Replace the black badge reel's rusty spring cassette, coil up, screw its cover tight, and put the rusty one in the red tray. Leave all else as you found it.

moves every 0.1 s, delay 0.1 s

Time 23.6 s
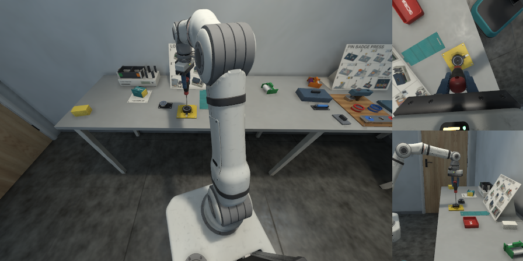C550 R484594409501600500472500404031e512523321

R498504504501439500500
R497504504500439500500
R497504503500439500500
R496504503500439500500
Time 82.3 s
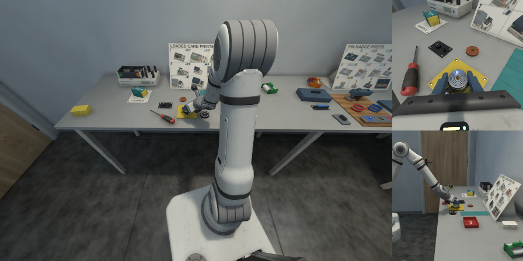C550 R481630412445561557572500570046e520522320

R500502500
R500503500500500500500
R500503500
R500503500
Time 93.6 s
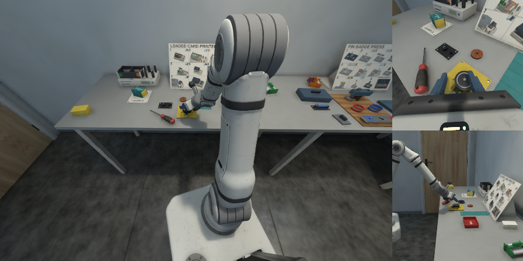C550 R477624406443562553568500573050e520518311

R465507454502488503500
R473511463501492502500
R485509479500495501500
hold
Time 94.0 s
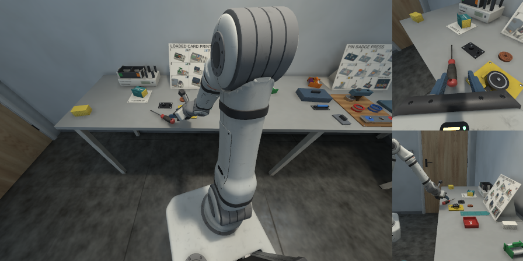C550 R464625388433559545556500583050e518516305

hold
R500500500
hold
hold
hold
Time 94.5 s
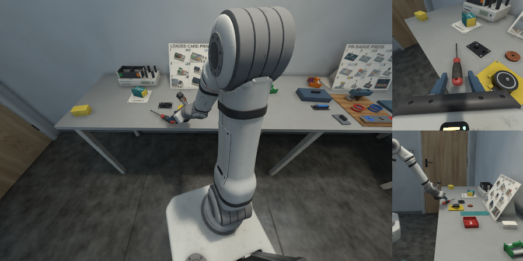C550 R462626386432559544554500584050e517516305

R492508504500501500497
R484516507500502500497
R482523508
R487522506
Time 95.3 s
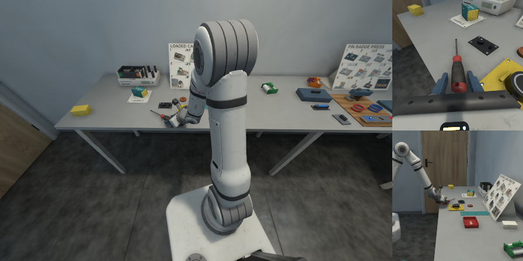C550 R455637389433559545556500583047e511521317

hold
R501500500500500500460
R501500500500500500460
R500500500500500500460
R500500500500500500460
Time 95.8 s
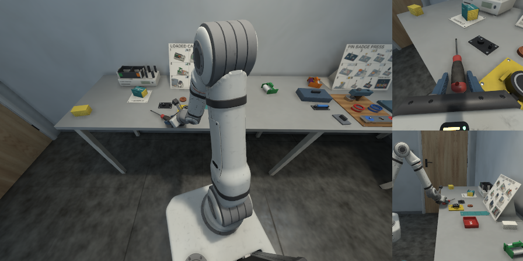C550 R456637389433559545556500583040e511522318

hold
hold
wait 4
R500490500
R501481500501500499500
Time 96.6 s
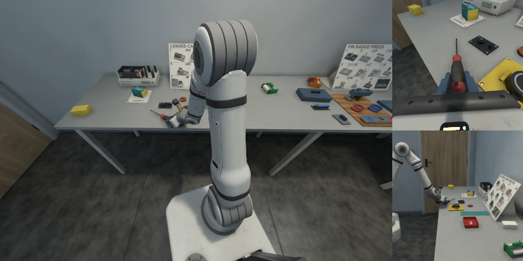C550 R456637389433559545556500583033e511522318

R509474503504496496500
R520474508507491493500
R535474515512485488500
R545475519516479483500
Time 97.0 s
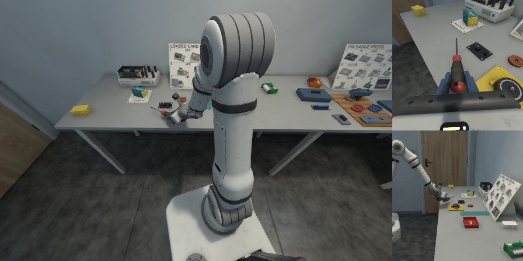C550 R459628391433560544551493586033e515518310

R547474524519475480500
R543474526520473478500
R535472525521473477500
R529471523521473477500
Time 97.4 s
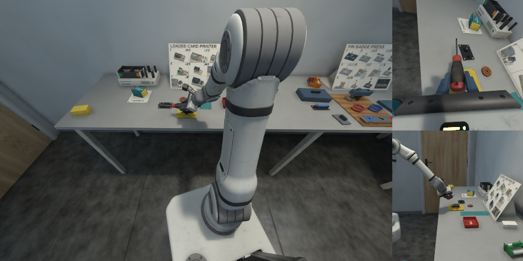C550 R477618400436567538513461591033e522517307

R523470520521473478500
R518470518521472478500
R512470514521473478500
R508470510521473478500
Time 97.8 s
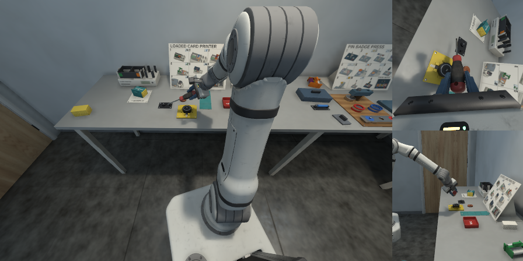C550 R488606408444575536464439571033e524516305

R504472505521473478500
R502473501521473478500
R501476496521473478500
R500479491521473477500
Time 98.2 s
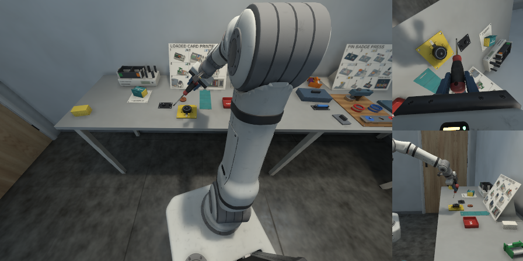C550 R490594411454579539424442528033e523515300

R500483486520473478500
R502488481520473478500
R506494476520473478500
R510500473520474478500
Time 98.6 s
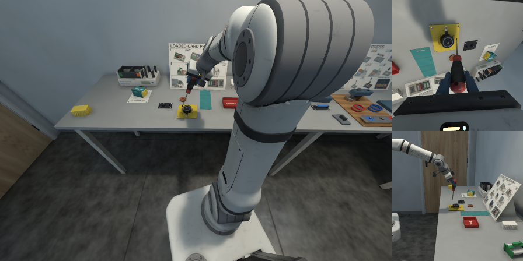C550 R491587406462579547408468479033e523513289

R510510477515480483500
R508518484509487489500
R505515493504494494500
hold
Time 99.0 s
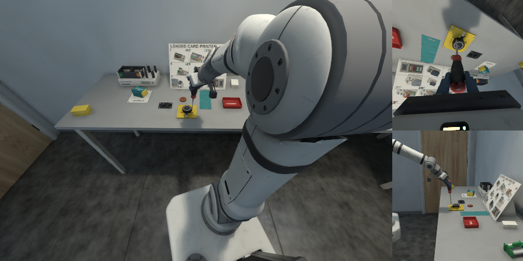C550 R495591397465576554414497448033e524512278

hold
R500500500500500500500
hold
hold
R500508500
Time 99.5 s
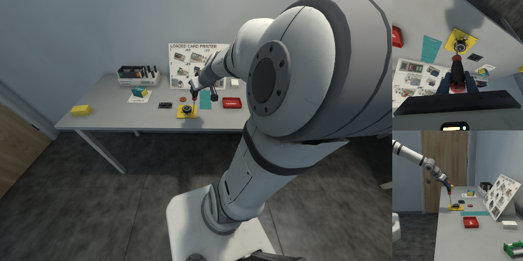C550 R495592396466576555415500447033e524512278

R500517500
R500520500
R500516500
R500509499498500499500
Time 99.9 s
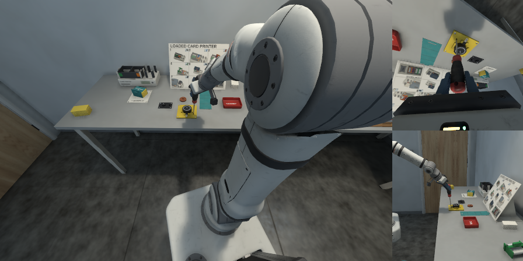C550 R495598396466576555415500447033e524512280

R499507499495500497500
R499507500491499495500
R500508499489499494500
R500508500487500493500
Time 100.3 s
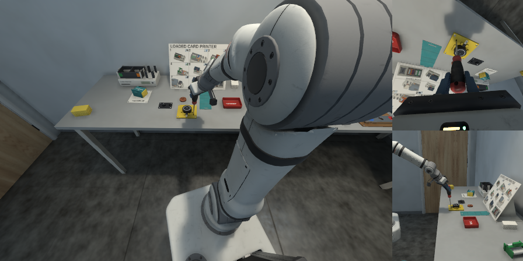C550 R495598396467579552415500447033e524512282

R500508499486500492500
R501508499486500491500
R502508498485500491500
R502508499485501490500
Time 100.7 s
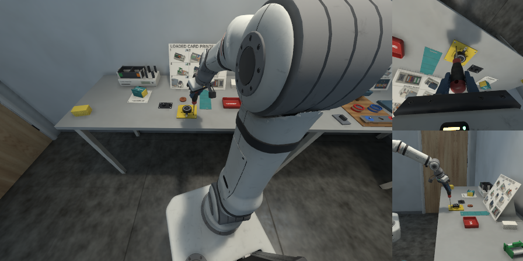C550 R495599396475589538416499446033e523512287

R501507499486501490500
R501507499487500492500
R502507499488500493500
R502507499490500493500
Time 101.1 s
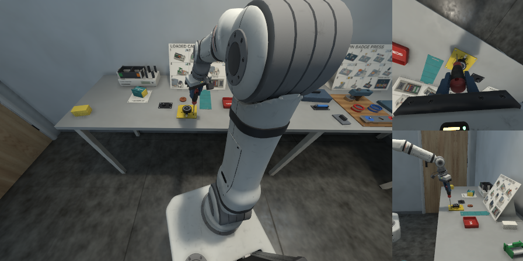C550 R496599395485596522416499446032e521513295

R501507499492501494500
R501507499494501496500
hold
hold
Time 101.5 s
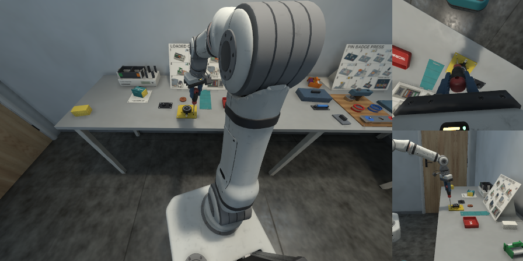C550 R496599395491599513415500447032e520514299

hold
R500496500
R500486500498498499500
R500478501500488498500
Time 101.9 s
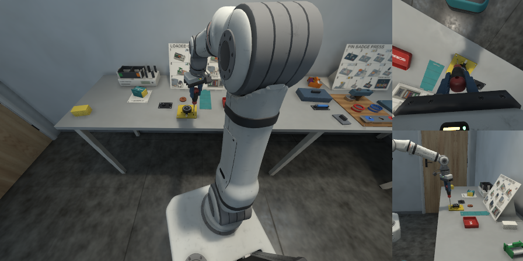C550 R496598395492599511415500447031e520514299

R501478502501476498500
R500481506501461496500
R498484510501449495500
R496487511501443495500
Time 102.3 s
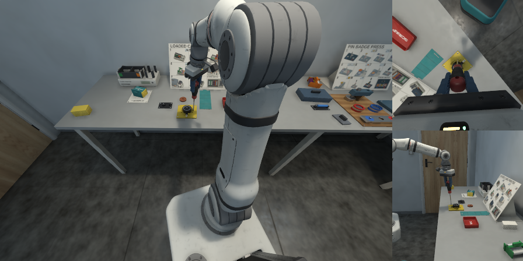C550 R496590396492599509445503417031e520515300

R495488511501442495500
R493490512502443495500
R490491512502443495500
R489492512502442495500
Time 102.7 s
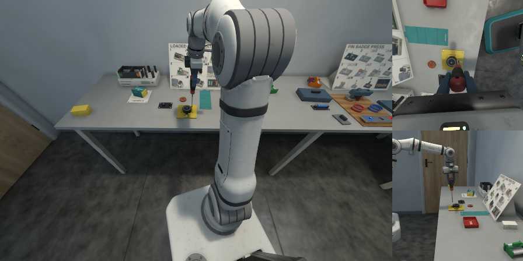C550 R493585401492600503524505403031e518517307

R488493512501442495500
R486494512501442496500
R485495512501444496500
R485496511501451496500
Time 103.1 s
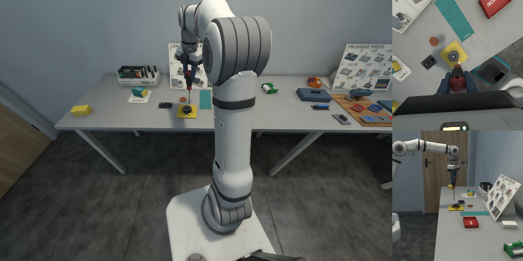C550 R488582406497600499588502453031e515520315

R487497510501461497500
R492498506501477498500
hold
hold
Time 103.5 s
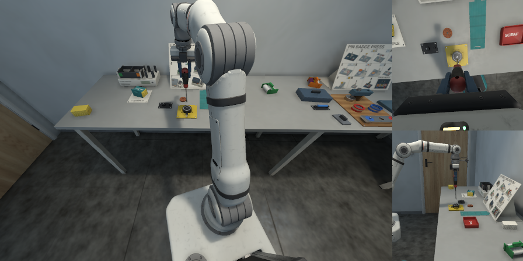C550 R483581409501600499600499498031e512523320

hold
hold
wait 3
R500511500
R499522500
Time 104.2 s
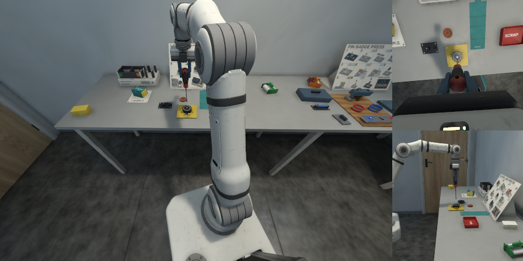C550 R484581409500600500600500498031e512523320

R499525500
R500519500501499501500
R500513500
R500509500500500500500
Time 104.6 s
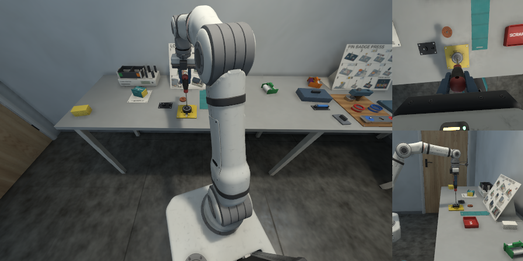C550 R483590409500600500600500499031e512523320

R500505500
hold
hold
R500503499500524501500
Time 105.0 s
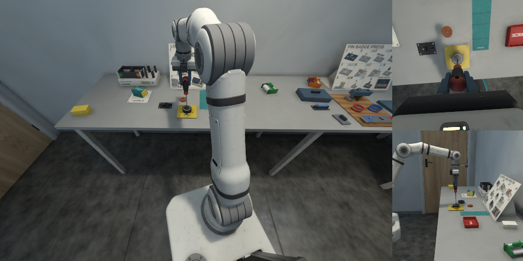C550 R483592410500600500600500499031e512523320

R499504499500549501500
R499504500499560501500
R499504501499561501500
R499504501499561501500
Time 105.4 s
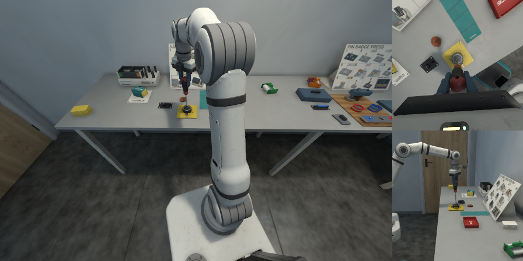C550 R483592409500600500579500438031e512523320

R499504500499561501500
R499504500499561501500
R499504501499561501500
R499504501499561501500
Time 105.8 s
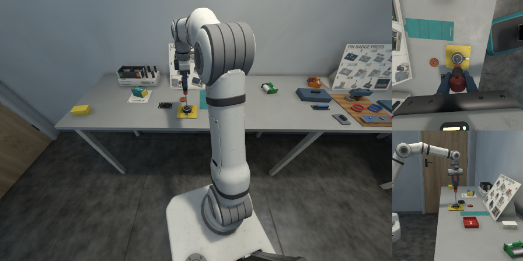C550 R483592410500600501504501400031e511523320

R500504501499561502500
R500504501500561502500
R500504501499561501500
R500504501499561501500
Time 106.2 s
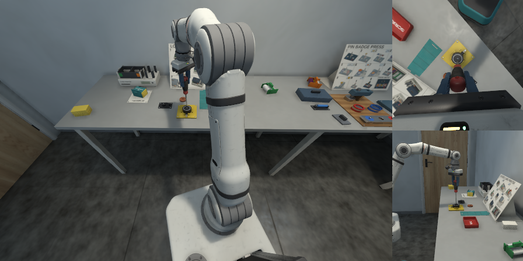C550 R483592410500600501426500433031e511523321

R500504501499561501500
R501504500500561501500
R500504501499561501500
R501504501499561502500
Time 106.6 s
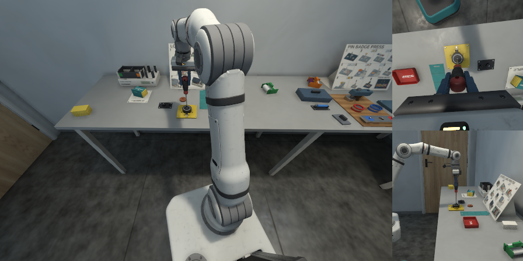C550 R483592410500600500401500513031e511523321

R501504500499562502500
R501504500500562501500
R500504500499561501500
R501504500499561501500
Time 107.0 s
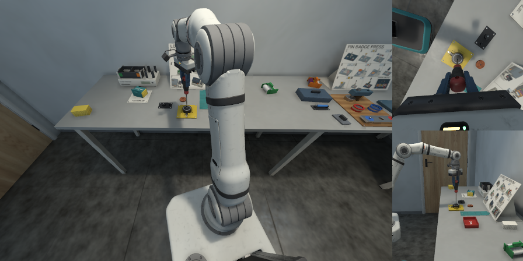C550 R483592410500600500447500585031e511523321

R501504500499561501500
R501504499500561501500
R500504499499561501500
R500504499499561501500
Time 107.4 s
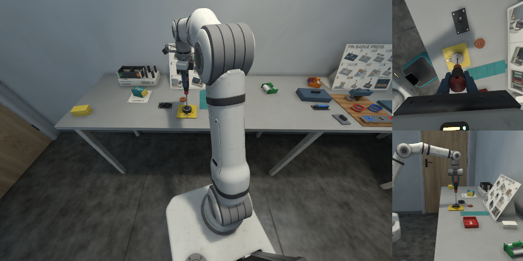C550 R483592410500600500530500595031e511523321

R500504500499557501500
R500504499500537501500
R500504500500515500500
hold
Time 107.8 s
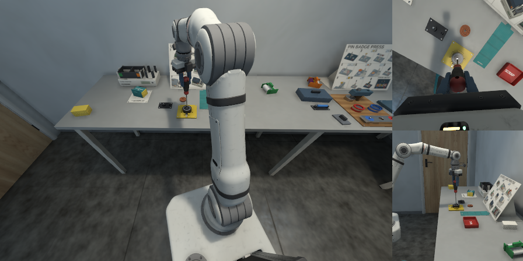C550 R483592410500600500581500558031e512523321

hold
R500499500
R500495500500497500500
R501495500500476500500
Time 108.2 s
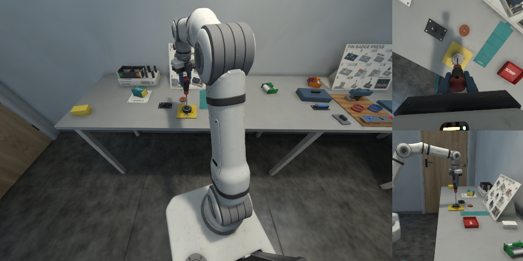C550 R483592410500600500582500558031e512523320

R501496500500454499500
R500499501500443499500
R499500501500440499500
R500500501500440499500
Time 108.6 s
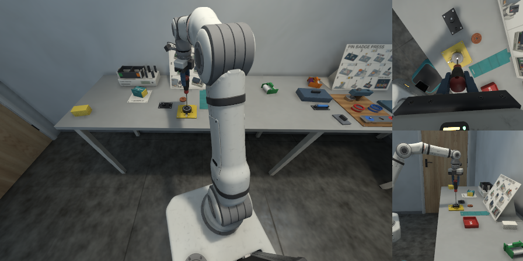C550 R483591410500600500531500595031e512523321

R500499500501440499500
R499500500501440499500
R499500500500440499500
R499500500500440499500
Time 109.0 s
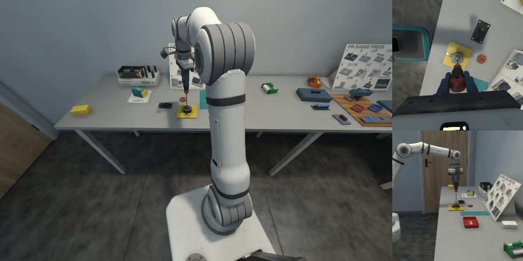C550 R483591410500600500447500585031e511523321

R499500500500440499500
R499499499501440499500
R499500500501440498500
R500500499500440498500
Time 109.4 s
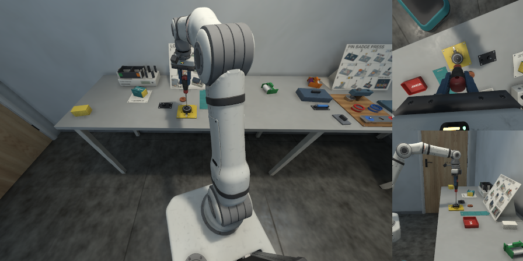C550 R483591410500600500401500515031e511523321

R500500499500439499500
R500499499500439499500
R500499499501440499500
R500500499501440499500
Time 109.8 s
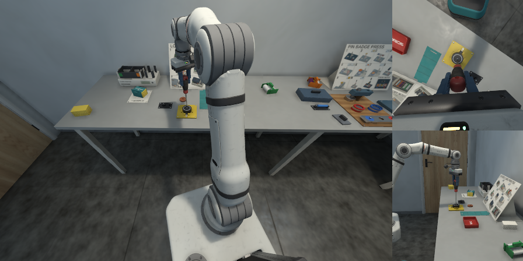C550 R483591410500600500425500434031e511523321

R500500499501440499500
R500500499500440498500
R500499499500440498500
R501500499500440499500
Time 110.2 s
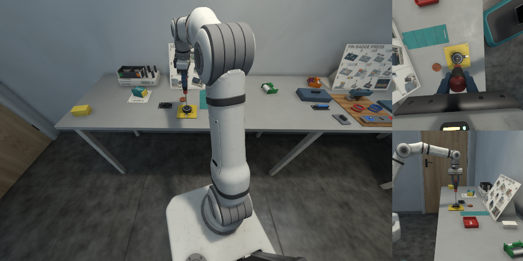C550 R483591409500600500501500400031e511523320

R501500500501444499500
R501503500501464500500
R500506500500489500500
R500506500500521500500
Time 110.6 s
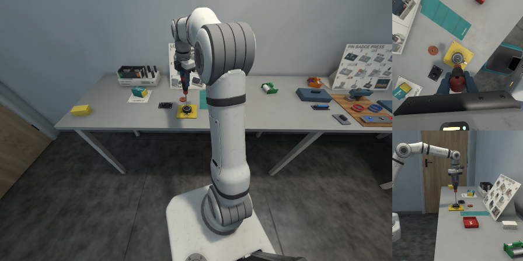C550 R483592409500600500561500420031e512523320

R499504500500546501500
R499504500499558501500
R500504501499561502500
R499504501499562501500
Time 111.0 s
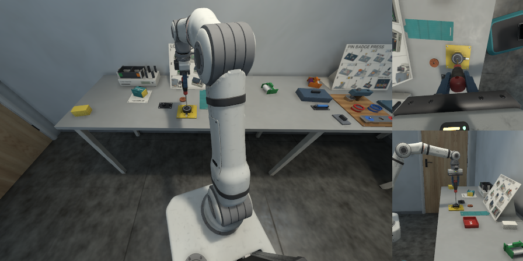C550 R483592409500600501502501400031e511523320

R499504501499562501500
R500504501499561501500
R500504501499561502500
R500504501499561502500
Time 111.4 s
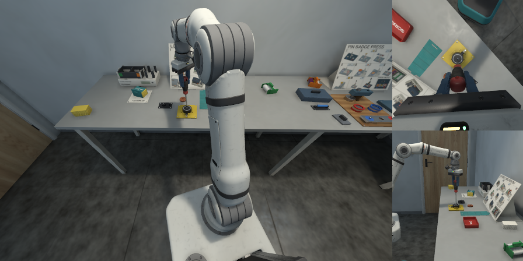C550 R483592410500600501425501434031e511523321

R500504501499561501500
R500504501499561501500
R501504501499562502500
R501504500500562502500
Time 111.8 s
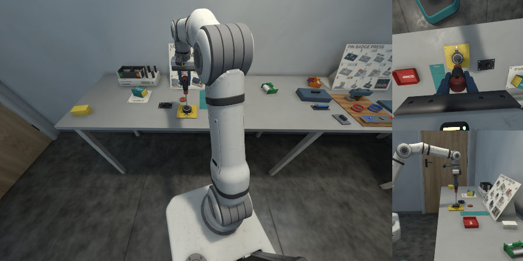C550 R483592410500600500401500514031e511523321

R501504500500561501500
R500504500499561501500
R501504501499562502500
R501504500499562502500
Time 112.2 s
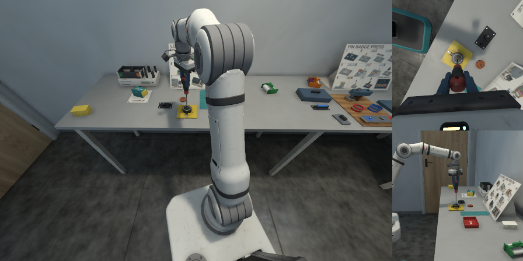C550 R483592410500600500447500585031e511523321

R501504500500561501500
R500504499499561501500
R500504499500561501500
R500504499500562501500
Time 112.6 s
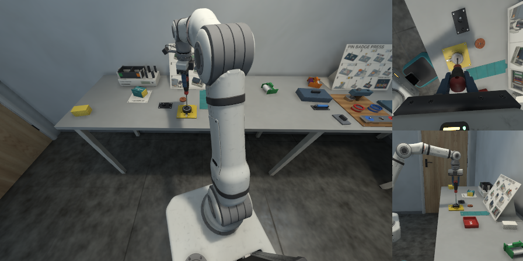C550 R483592410500600500530500595031e511523321

R500504500499558501500
R501504500499537501500
R501504500500515501500
hold
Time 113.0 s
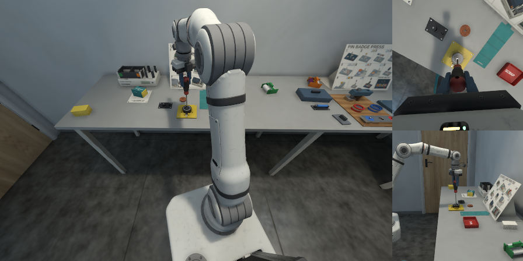C550 R483592410500600500581500558031e512523321

hold
R499499501
R500495501499497499500
R500495501500477499500
